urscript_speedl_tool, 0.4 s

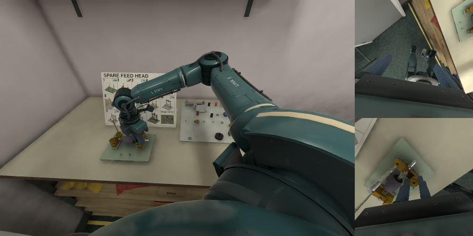R -171 410 336, 0 100 0, 83 0 -56, 23. L -316 165 1, 0 100 0, 74 0 67, 110. Base. Head -42 40. Camera 1330, 0 64 77, 100 0 0

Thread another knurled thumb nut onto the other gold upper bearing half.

speedl(in_tool([0.000, 0.000, 0.000, -0.02, 0.00, 0.87]), a=5) # right
rq_move(167) # right
speedl(in_tool([0.000, 0.000, 0.000, 0.00, 0.00, 0.00]), a=5) # left
rq_move(0) # left
set_base([0.000, 0.000, 0.000])
set_head([0.00, 0.00])
